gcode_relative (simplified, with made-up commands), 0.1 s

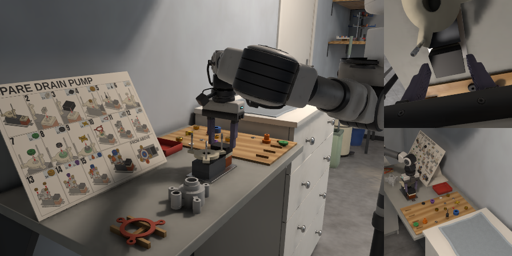R 589 -64 76, 1 0 -100, 95 -30 1, 58. Base. Camera 419 858 363, 26 -93 -26, -96 -27 1

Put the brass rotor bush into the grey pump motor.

G91 G1 X0.2 Y0.9 Z17.8
